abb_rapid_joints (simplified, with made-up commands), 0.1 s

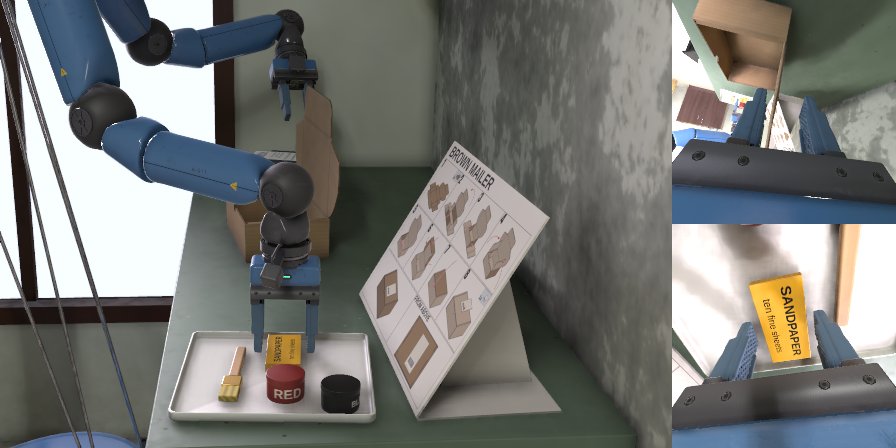R joints 42 14 71 0 -85 -119, 403 -504 29, -1 0 -100, -98 22 1, 63. L joints 17 28 72 43 -110 -93, 576 216 215, -2 -68 -73, 100 1 -4, 38. Torso joints 777. Base. Camera 160 -1714 593, 24 92 -30, 97 -25 2
T_ROB_R: MoveAbsJ [41.8,13.6,71.2,-0.1,-85.2,-119.1], v10, fine, tool0;
T_ROB_R: g_MoveTo 63.0;
T_ROB_L: MoveAbsJ [16.9,28.2,72.0,43.4,-110.2,-93.2], v10, fine, tool0;
T_ROB_L: g_MoveTo 38.0;
Set_torso [777.4];
Set_base [0.0,0.0,0.0];

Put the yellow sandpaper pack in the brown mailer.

T_ROB_R: MoveAbsJ [41.7,13.9,69.1,-0.1,-83.2,-119.1], v100, fine, tool0;
T_ROB_L: MoveAbsJ [16.9,28.2,72.0,43.5,-110.2,-93.2], v10, fine, tool0;
Set_base [-0.1,0.0,0.0];
